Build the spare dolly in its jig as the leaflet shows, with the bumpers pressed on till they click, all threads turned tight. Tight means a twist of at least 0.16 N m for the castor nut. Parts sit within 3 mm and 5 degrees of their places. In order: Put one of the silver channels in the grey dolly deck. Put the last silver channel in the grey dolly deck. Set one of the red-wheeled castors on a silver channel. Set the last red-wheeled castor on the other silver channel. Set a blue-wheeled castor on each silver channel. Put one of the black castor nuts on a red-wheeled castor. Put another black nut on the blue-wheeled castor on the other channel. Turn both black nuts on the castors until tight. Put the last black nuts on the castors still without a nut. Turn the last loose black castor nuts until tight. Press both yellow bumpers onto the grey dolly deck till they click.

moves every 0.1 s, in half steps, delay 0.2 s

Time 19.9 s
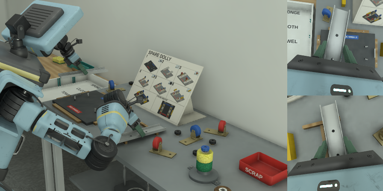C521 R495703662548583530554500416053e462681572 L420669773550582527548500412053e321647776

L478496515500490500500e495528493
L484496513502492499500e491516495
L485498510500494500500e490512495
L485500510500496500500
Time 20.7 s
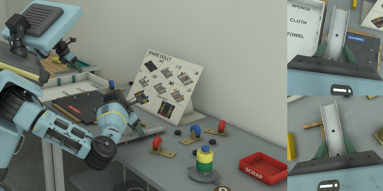C521 R495703662548583530554500416053e461681572 L412669779546583533558499419053e319658773

hold
L500498500500498500500
hold
hold
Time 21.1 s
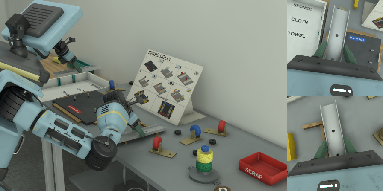C521 R495703662548583530554500416053e461681572 L411669780546583533559500419053e318658773

R500486500 L500510500
R497472503 L500524500
R485456521 L500546500
R470448544500498500500 L500562500
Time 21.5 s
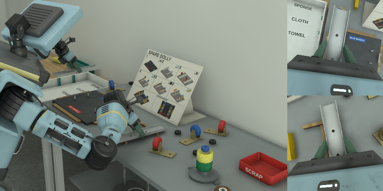C521 R495701662548583530554499416053e462680573 L411671780545583533560500420053e318660772

R451454573e516474573 L500564500
R437470591500498500500e516460586 L500554500
R432480600e512450590 L498540501
R430484600502496499500e502448594 L499526498
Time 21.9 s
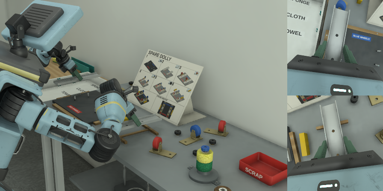C521 R487692674547583531555500416053e465674588 L411684780545583533560500420053e316670769

R430490600e490458596 L499516498
R431494598500496500500e478468599
R434494595500496500500e476462591 L500500500
R440496583e471466580 L500500500500502500500
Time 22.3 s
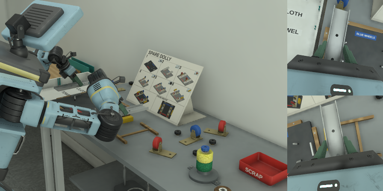C521 R472690696547583532556500417053e463665609 L411689779545583534560500420053e315672767

R452496568502496499500
R461498554
R472498539
R480496527500498500500
